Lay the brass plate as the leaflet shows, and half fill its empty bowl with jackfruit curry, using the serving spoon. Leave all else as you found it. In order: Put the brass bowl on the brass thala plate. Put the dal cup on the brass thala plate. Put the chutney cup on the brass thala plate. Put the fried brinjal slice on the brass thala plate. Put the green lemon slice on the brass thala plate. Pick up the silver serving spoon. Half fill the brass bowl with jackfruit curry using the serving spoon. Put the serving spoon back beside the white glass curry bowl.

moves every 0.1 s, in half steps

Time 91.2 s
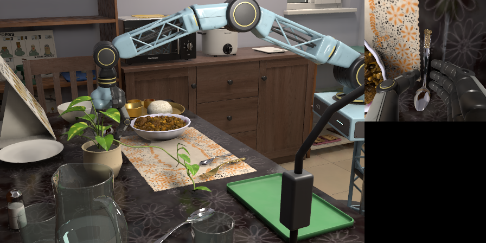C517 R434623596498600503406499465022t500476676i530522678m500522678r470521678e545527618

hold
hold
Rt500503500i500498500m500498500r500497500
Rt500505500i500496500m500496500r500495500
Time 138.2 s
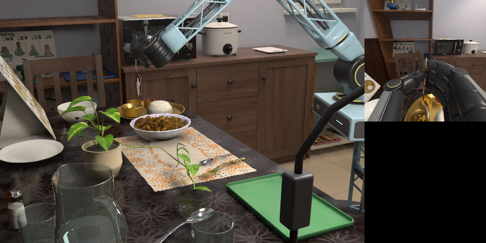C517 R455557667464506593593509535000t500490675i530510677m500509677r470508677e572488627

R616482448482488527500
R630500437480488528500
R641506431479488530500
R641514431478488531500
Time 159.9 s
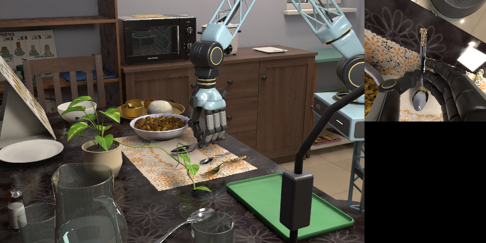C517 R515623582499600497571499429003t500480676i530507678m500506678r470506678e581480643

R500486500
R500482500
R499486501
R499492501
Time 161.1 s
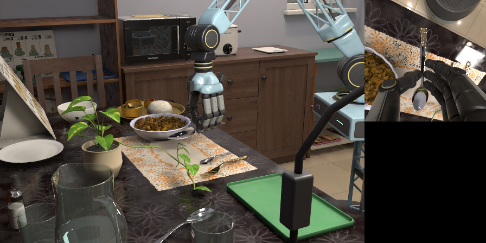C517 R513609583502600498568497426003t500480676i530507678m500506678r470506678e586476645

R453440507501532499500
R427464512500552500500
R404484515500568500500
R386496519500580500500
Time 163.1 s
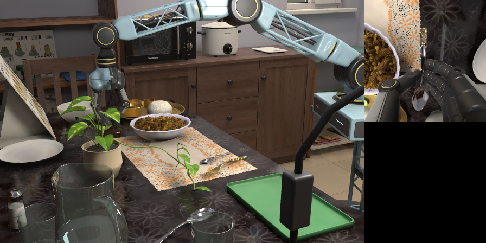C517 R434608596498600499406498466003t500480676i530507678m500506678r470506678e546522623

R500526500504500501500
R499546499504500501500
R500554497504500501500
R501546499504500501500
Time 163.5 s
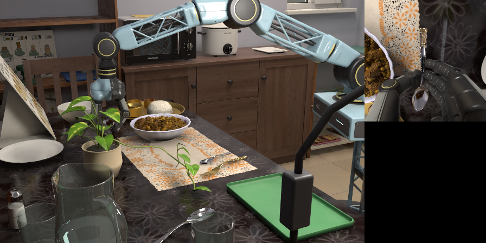C517 R434618596497600502406498466003t500480676i530507678m500506678r470506678e545524622

R501534499
R500524500
R500518503
R501510501
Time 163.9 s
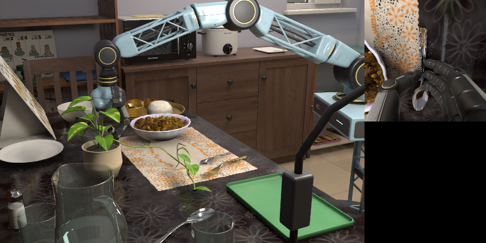C517 R434623596497600502406498466003t500480676i530507678m500506678r470506678e545526621

hold
hold
hold
hold
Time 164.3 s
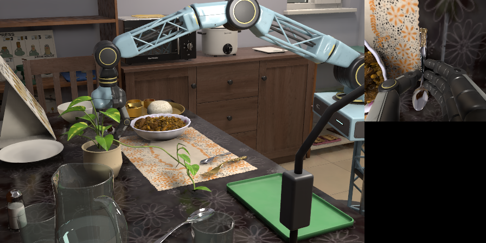C517 R434623596497600502406498466003t500480676i530507678m500506678r470506678e545526621

Rt500508497i500496498m500495498r500496498
Rt500503499i500498499m500498499r500498499
Rt500499500i500501500m500501500r500501500
hold
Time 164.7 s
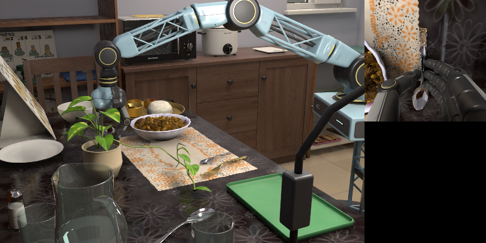C517 R434623596497600502406498466005t500478676i530508678m500507679r470507678e545526621

Rt500499500i500501500m500501500r500501500
Ri500501500m500501500r500501500
Rt500497500i500503500m500503500r500503500
Rt500494500i500508500m500507500r500508500
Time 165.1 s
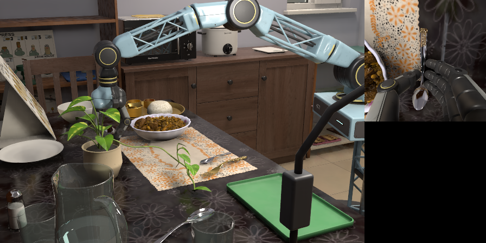C517 R434623596497600502406498466009t500476676i530510678m500509679r470509678e545526621

Rt500493500i500512500m500512500r500512500
Rt500496500m500512500r500511500
Rt500499500
Rt500501500
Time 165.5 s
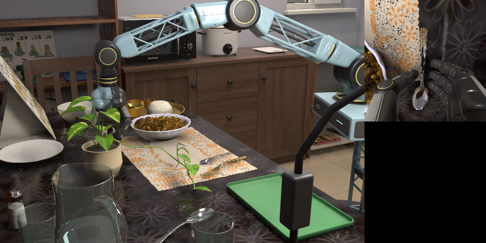C517 R434623596497600502406498466027t500472676i530521678m500521678r470521678e545526621

Rt500502500m500501500
Rt500503500
Rt500503500
Rt500503500
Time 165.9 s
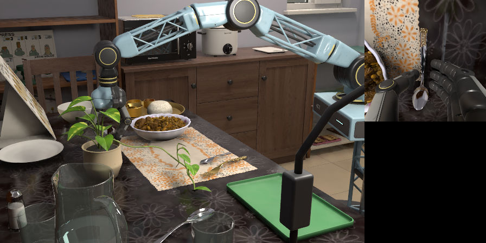C517 R434623596497600502406498466024t500474676i530521678m500522679r470521678e545526621

hold
Rt500501500i500501500m500501500r500501500
R500490500t500496500i500504500m500504500r500505500
R500478500t500493500i500508500m500508500r500508500
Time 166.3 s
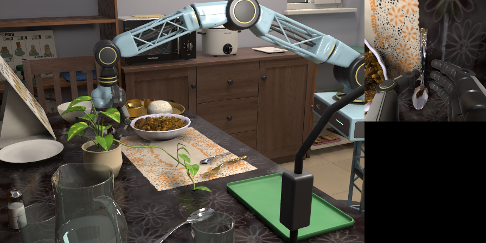C517 R434622596497600502406498466027t500474676i530524678m500524679r470524678e545525621

R500454500t500490500i500510500m500510500r500510500
R500432500t500489500i500511500m500511500r500511500
R501406501t500488500i500511500m500511500r500511500
R504388501501498499500t500491500i500509500m500508500r500508500
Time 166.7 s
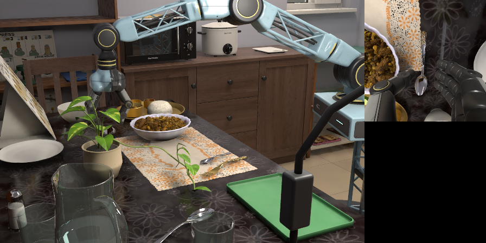C517 R434606596497600502406498465053t500461676i530537678m500537679r470537678e547521621

R521380504500496497500
R542386505499492496500e537436520
R564398510499488496500r500501500e554416534
R579412511499484496500e565406536
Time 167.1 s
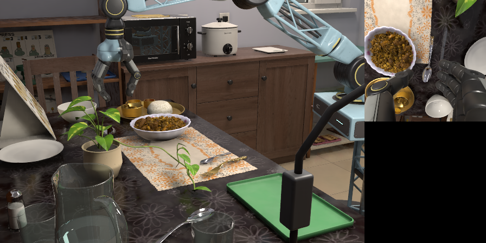C517 R444583597498600502409499459059t500458676i530541678m500540679r470540678e555507625

R583428509499484496500e567412532
R576440508499486496500
R558458507499490496500
R540472505499494496500
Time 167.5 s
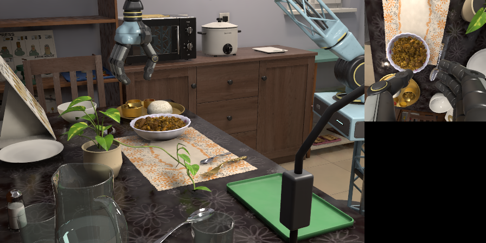C517 R458571599499600501413500451059t500458676i530541678m500540679r470540678e568491630

R521486504499496496500
R507494501499498499500
hold
hold
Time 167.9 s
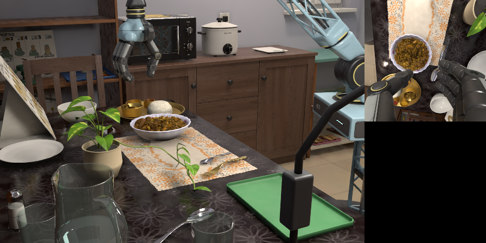C517 R460570599500600500414500450059t500458676i530541678m500540679r470540678e571489631

hold
hold
hold
hold
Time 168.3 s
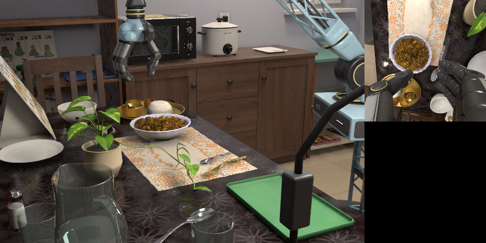C517 R460570599500600500414500450059t500458676i530541678m500540679r470540678e570489631

hold
hold
hold
hold
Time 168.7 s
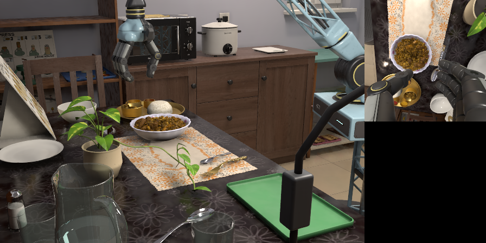C517 R460570599500600500414500450059t500458676i530541678m500540679r470540678e570489631

done
